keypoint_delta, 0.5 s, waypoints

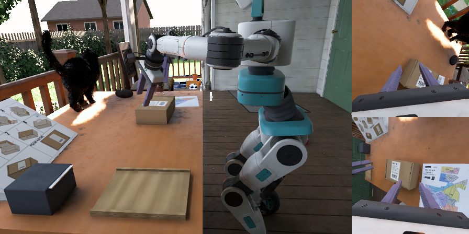R -76 252 1307, -14 81 -58, 10 59 80, 60. L -149 263 960, -34 84 42, -43 -54 73, 60. Base. Camera 413, -2 35 94, 100 5 0

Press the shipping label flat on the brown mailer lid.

R500500500 L502500500 B500500500
